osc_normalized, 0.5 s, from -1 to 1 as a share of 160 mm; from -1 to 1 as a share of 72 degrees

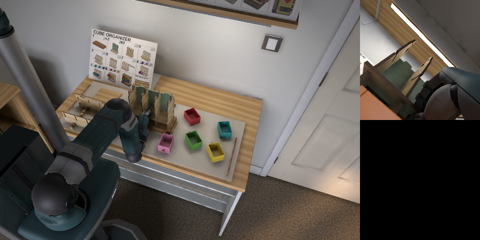R 57 614 113, 2 97 -24, 0 24 97, 0, tips 14 24 125, 20 37 108, 5 38 103. Base. Camera 466 -186 1108, -19 62 -76, 94 33 3

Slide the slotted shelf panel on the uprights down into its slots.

[-0.003, 0.048, 0.003, 0.005, -0.005, 0.001, 1.00, -0.015, -0.140, 0.023, 0.001, 0.022, 0.020, -0.001, 0.008, 0.008, 0.000, 0.000, 0.000]
